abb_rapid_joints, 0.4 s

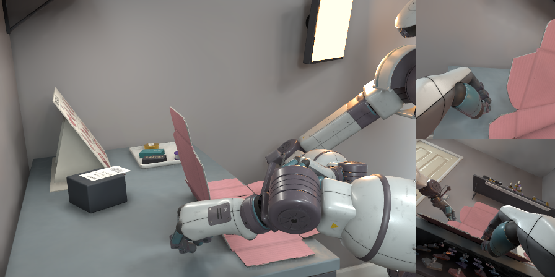R joints 84 30 -83 130 -46 -78 88, 652 104 874, 84 29 -45, 47 2 88, 0, tips 21 50 153, 28 67 154, 6 70 154. L joints 85 52 -35 82 90 -49 23, 916 332 899, 13 -71 -69, -99 -4 -14, 0, tips 21 -49 153, 30 -64 154, 6 -63 154. Torso joints 290. Base. Camera 1026 1145 1283, -18 -96 -22, -98 19 -5
T_ROB_R: MoveAbsJ [83.7,30.2,-83.4,130.1,-45.8,-78.3,87.9], vmax, fine, tool0;
T_ROB_R: g_MoveTo 0.0;
T_ROB_R: Set_thumb [20.5,49.7,152.5];
T_ROB_R: Set_index [27.6,67.3,154.1];
T_ROB_R: Set_middle [6.3,69.7,153.8];
T_ROB_L: MoveAbsJ [85.1,52.1,-35.0,82.2,90.3,-49.4,23.0], vmax, fine, tool0;
T_ROB_L: g_MoveTo 0.0;
T_ROB_L: Set_thumb [20.8,-49.5,152.7];
T_ROB_L: Set_index [30.3,-64.3,154.3];
T_ROB_L: Set_middle [5.9,-62.9,153.7];
Set_torso [290.1];
Set_base [0.0,0.0,0.0];

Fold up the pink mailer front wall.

T_ROB_R: MoveAbsJ [88.7,27.6,-72.7,133.7,-11.2,-86.9,79.7], vmax, fine, tool0;
T_ROB_R: Set_thumb [25.5,78.0,140.1];
T_ROB_R: Set_index [28.7,47.7,145.4];
T_ROB_R: Set_middle [6.7,60.9,150.0];
T_ROB_L: MoveAbsJ [85.2,52.1,-35.0,82.2,90.2,-49.4,23.0], vmax, fine, tool0;
T_ROB_L: Set_thumb [21.6,-51.0,152.4];
T_ROB_L: Set_index [30.1,-62.4,153.8];
